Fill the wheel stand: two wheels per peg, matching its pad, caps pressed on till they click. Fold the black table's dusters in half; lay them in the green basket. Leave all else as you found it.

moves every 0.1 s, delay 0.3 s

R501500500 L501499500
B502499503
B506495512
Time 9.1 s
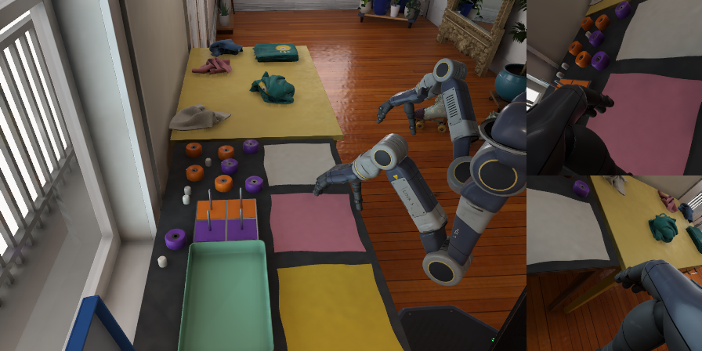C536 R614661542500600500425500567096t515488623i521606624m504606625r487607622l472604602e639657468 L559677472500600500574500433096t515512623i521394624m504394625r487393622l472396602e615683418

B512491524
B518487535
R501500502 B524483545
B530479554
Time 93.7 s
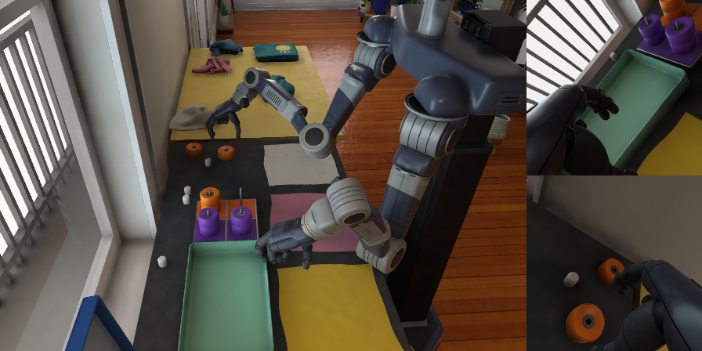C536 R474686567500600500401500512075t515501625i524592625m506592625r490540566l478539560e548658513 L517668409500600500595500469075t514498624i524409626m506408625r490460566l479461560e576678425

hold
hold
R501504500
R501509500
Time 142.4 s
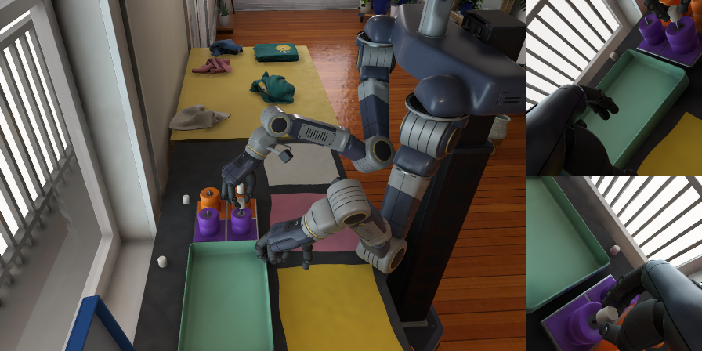C536 R490675466500600500411500454013t515530624i524558626m506557625r490543556l478542551e582654490 L517668409500600500595500469075t514498624i524409626m506408625r490460566l479461560e576678425

R501500501499500500500t504527490i496483493m500490496
Rt504528489i496482492
R500501502498500501500
hold
R501501501498500501500
R501501501498500501500
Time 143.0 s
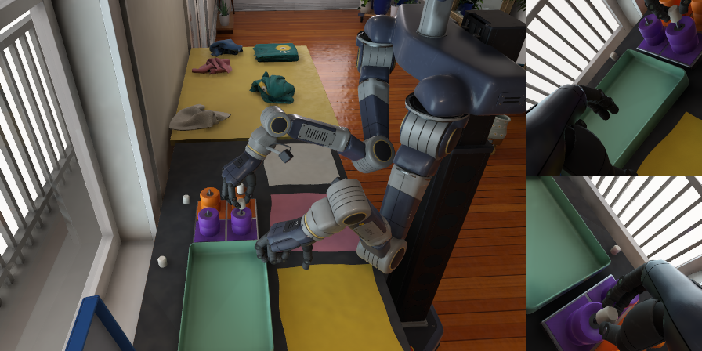C536 R490675466500600499411499454013t515530624i524558626m507557625r490543556l478542551e582655491 L517668408500600500595500469075t514498624i524409626m506408625r490460566l479461560e576678425

R501502501498500500500
R501504501
R501505501
R501505501
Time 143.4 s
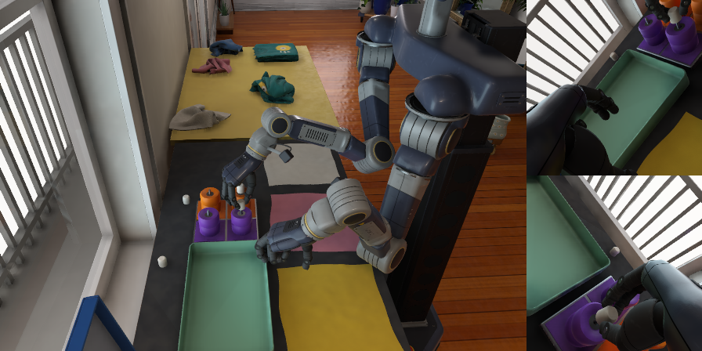C536 R490676466498600496411497454013t515530624i524559626m507557625r490543556l478542551e583656491 L517668408500600500595500469075t514498624i524409626m506408625r490460566l479461560e576678425

R501505501
R501505501
R501504500
R501503500
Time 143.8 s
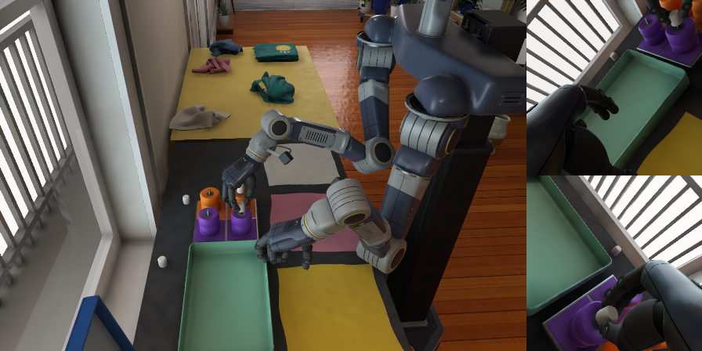C536 R490678467499600496411497454013t515530624i524558626m507557625r490543556l478542551e583657492 L517668409500600500595500469075t514498624i524409626m506408625r490460566l479461560e576678425

R501504501
R501505501
R501506501
R501508501
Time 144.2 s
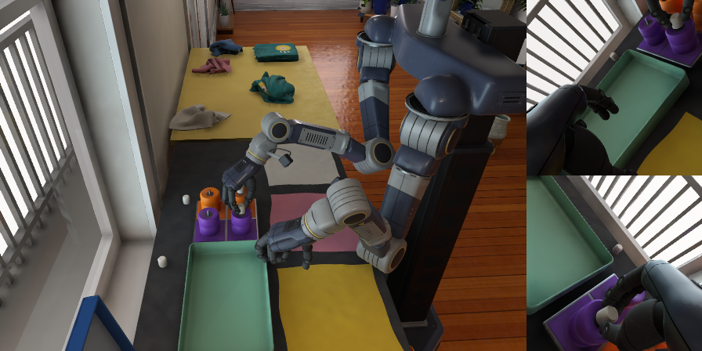C536 R490679467498600495411496454013t515530624i524558626m507557625r490543556l478542551e584657493 L517668409500600500595501469075t514498624i524409626m506408625r490460566l479461560e576678425

R501508501
hold
hold
R501505501t505523492i497485494m499493497
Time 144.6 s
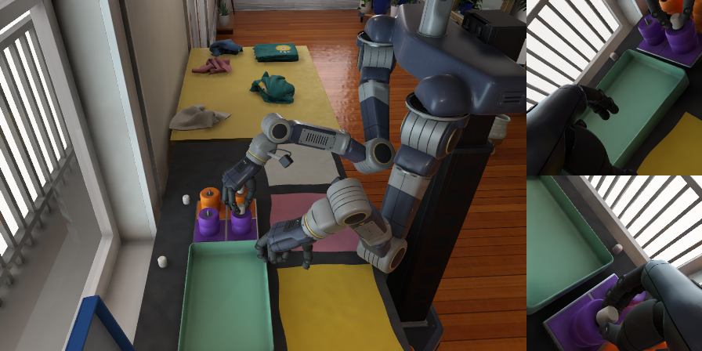C536 R490680467498600495411496454013t515530624i524558626m507557625r490543556l478542551e584658493 L517668409500600500595501469075t514498624i524409626m506408625r490460566l479461560e576678425

R501503501t504519494i497487495m499495498
R501502500t504517496i497488496m500496499
R501500501t504515496i497489496m500497499
R501498501t504514496i498490496m500498499
R501497501t503513496i498490496m500498499
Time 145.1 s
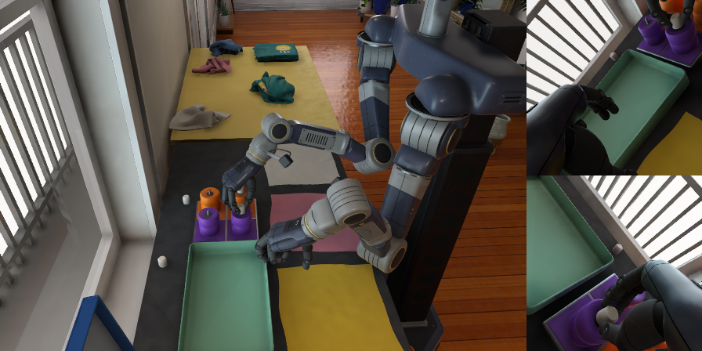C536 R490680467499600495411497454013t515529624i524558626m506557625r490543556l478542551e583657493 L517668409500600500595500469075t514498624i524409626m506408625r490460566l479461560e576678425

R501495501t503512497
R501494500t503511498i498490497m500498500
Ri498491497
Rt503511497
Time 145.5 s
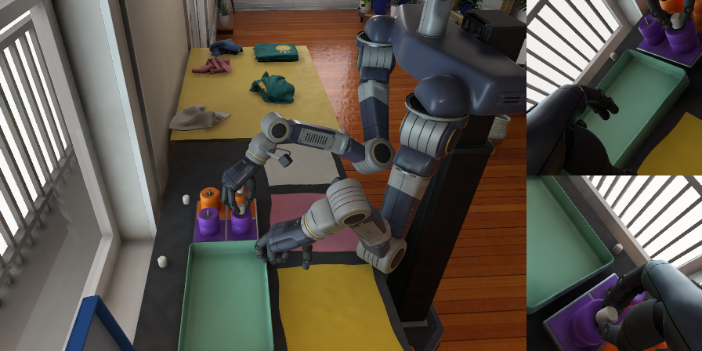C536 R490679467499600496411497454014t515529624i524558626m506558625r490543556l478542551e583657493 L517668408500600500595500469075t514498624i524409626m506408625r490460566l479461560e576678425

Rm500499499
hold
Rt502508498i498494498
Rt501503499i499498499m500499500
Rt500499500i500501500m500501500
Rt500498500i500502500m500502500
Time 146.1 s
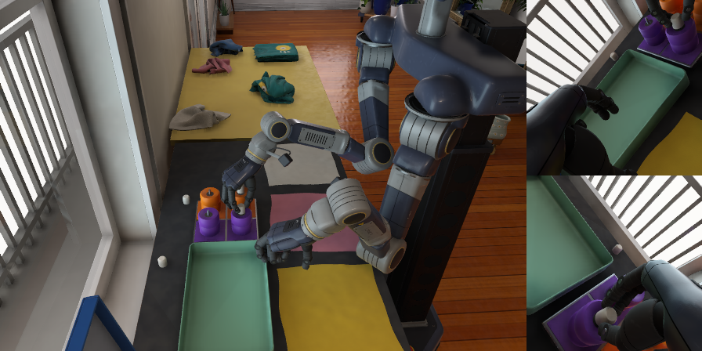C536 R490679467499600496411497454015t515528625i525558626m506558626r490543556l478542551e583657493 L517668408500600500595500469075t514498624i524409626m506408625r490460566l479461560e576678425

R501499502t500497500i500504500m500503500
R501500502t500496500i500505500m500504500
Rt500490500i500514500m500513500r500498504l501498502
Rt500493500m500513500r500499503l501497503
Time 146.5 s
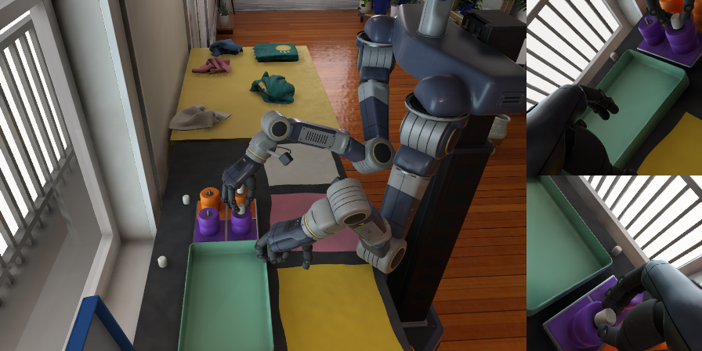C536 R490678466499600495411496454019t515526625i524560626m506560626r490543556l478542551e583657492 L517668408500600500595501469075t514498624i524409626m506408625r490460566l479461560e576678425

Rt500497499i500509499m500510499r500498507l500498505
Rr500500504l500499504
Rt500501500r500500503
Rr500500502l501500502
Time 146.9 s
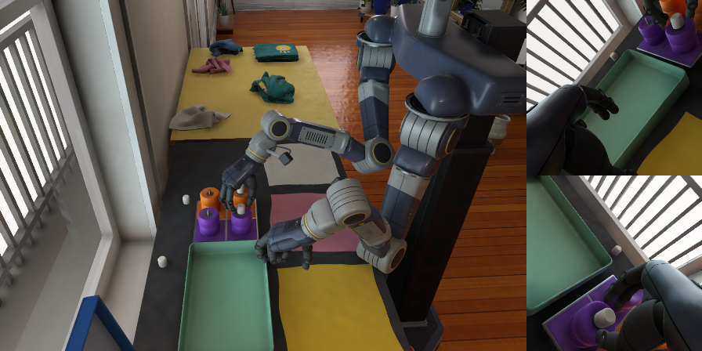C536 R490678466499600495411497454040t515518625i524573626m506572626r490542559l479539553e583657492 L517668408500600500595500469075t514498624i524409626m506408625r490460566l479461560e576678425

Rr500500502
Rr500500502l501500502
Rr500500502
hold
Rr500499501l500500501
R501498501
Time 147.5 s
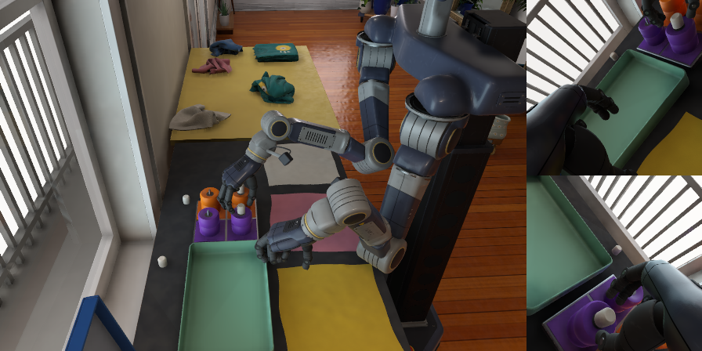C536 R490678467499600496411497454041t515519625i524575625m506575625r490541565l479539559e583657492 L517668408500600500595500469075t514498624i524409626m506408625r490460566l479461560e576678425

R501493501501500500500
R500487501502500500500e497491492
R498482503502501499500
R494481507503502499500
R487486512502502500500
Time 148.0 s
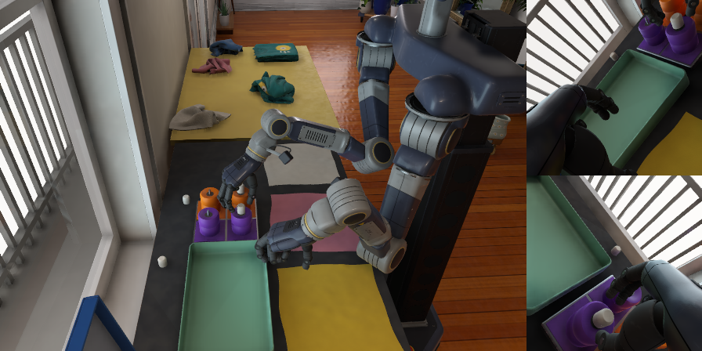C536 R490675467499600497411498454041t515519625i524575625m506575625r490540566l479539560e583655491 L517668409500600500595500469075t514498624i524409626m506408625r490460566l479461560e576678425

R482492516501503500500
R477497520500505500500
R473499523500506500500
R471500526500506500500
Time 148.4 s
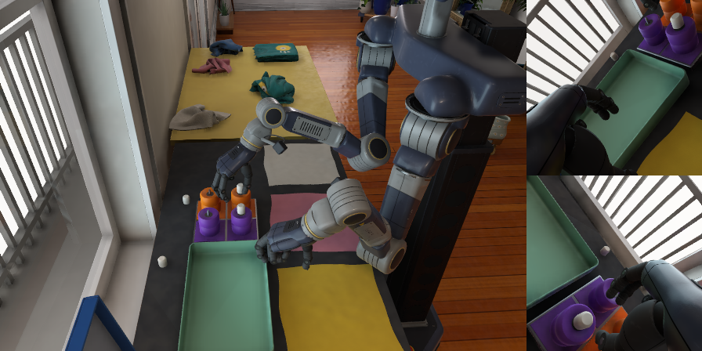C536 R484669471500600500410500457041t515519625i524575625m506575625r490540566l479539560e576651489 L517668408500600500595500469075t514498624i524409626m506408625r490460566l479461560e576678425

R470500527500506500500e475491503
R469500527500506500500e474490504
R469500527500506501500e474491507
R469500527500506501500e474491508
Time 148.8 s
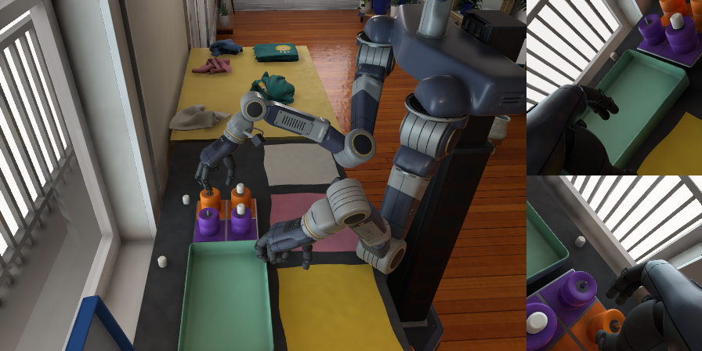C536 R472669482500600500406500465041t515519625i524575625m506575625r490540566l479539560e566648490 L517668409500600500595500469075t514498624i524409626m506408625r490460566l479461560e576678425

R469501527500506500500
R469502527500506501500
R471505526500506501500
R477514521499505501500
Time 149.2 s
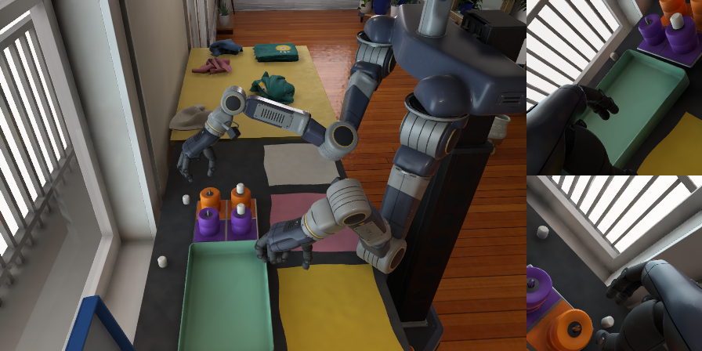C536 R457670494501600500403501474041t515519625i524575625m506575625r490540566l479539560e554643494 L517668409500600500595500469075t514498624i524409626m506408625r490460566l479461560e576678425

R484523515499504501500
R493529508
R498530503
R501528501e503509504
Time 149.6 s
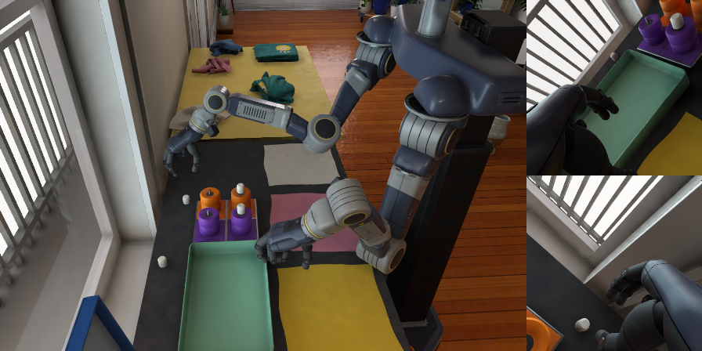C536 R447676503500600500402500481041t515519625i524575625m506575625r490540566l479539560e546643500 L517668409500600500595500469075t514498624i524409626m506408625r490460566l479461560e576678425

R501525501
R501520501
R501513501
R501506501
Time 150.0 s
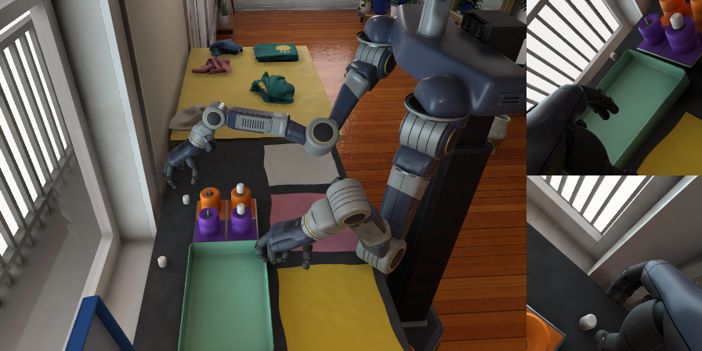C536 R446689504500600500402500482041t515519625i524575625m506575625r490540566l479539560e548647502 L517668408500600500595500469075t514498624i524409626m506408625r490460566l479461560e576678425

hold
hold
R501505501
R501511501
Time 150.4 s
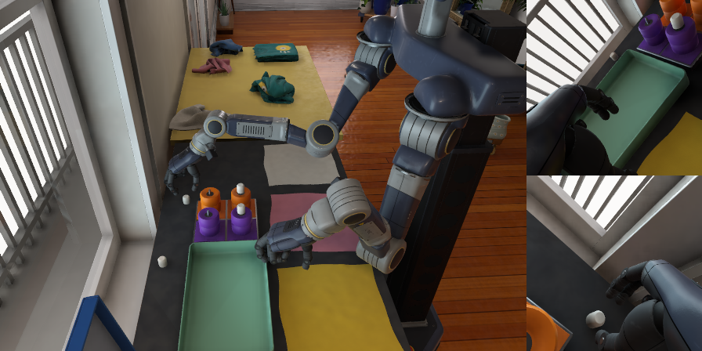C536 R446693504500600500402500482041t515519625i524575625m506575625r490540566l479539560e548649503 L517668409500600500595500469075t514498624i524409626m506408625r490460566l479461560e576678425

R501514501
R501514502
R501513502
R501510501500500500500
